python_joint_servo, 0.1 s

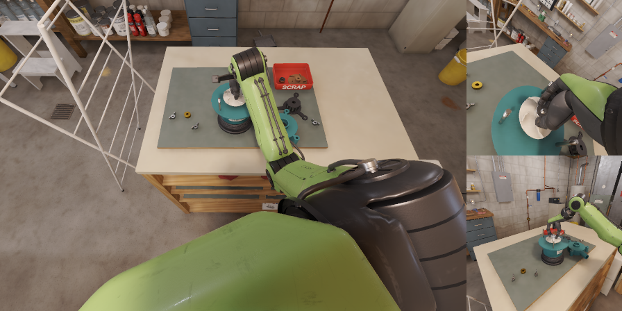R joints 24 11 106 -92 16, 580 -241 175, 3 -1 -100, 96 -29 3, 25, tips 15 23 125, 24 62 127, 6 64 125, -10 43 56. Torso joints 820. Base. Head -24 63. Camera 107 -25 694, 41 -18 -89, -40 -92 0
arm.servo_j([0.416, 0.186, 1.844, -1.606, 0.274])
arm.gripper.move(0.025)
arm.move_thumb(0.015, 0.023, 0.125)
arm.move_index(0.024, 0.062, 0.127)
arm.move_middle(0.006, 0.064, 0.125)
arm.move_ring(-0.010, 0.043, 0.056)
torso.move(0.820)
base.move(0.000, 0.000, 0.000)
head.move(-0.414, 1.101)

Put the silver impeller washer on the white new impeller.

arm.servo_j([0.421, 0.186, 1.848, -1.616, 0.273])
arm.gripper.move(0.029)
arm.move_thumb(0.015, 0.021, 0.125)
arm.move_index(0.023, 0.065, 0.126)
arm.move_middle(0.006, 0.067, 0.125)
